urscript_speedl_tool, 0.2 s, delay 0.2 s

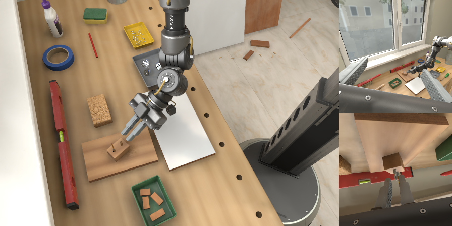R -101 746 355, -63 57 -53, 64 0 -77, 16. L 507 257 77, -97 7 22, 24 27 93, 110. Camera 1710, 3 86 50, 100 -3 0

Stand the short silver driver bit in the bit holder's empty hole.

speedl(in_tool([-0.061, 0.002, -0.137, 0.00, 0.00, 0.00]), a=5) # right
rq_move(116) # right
speedl(in_tool([0.000, 0.000, 0.000, 0.00, 0.00, 0.00]), a=5) # left
rq_move(0) # left
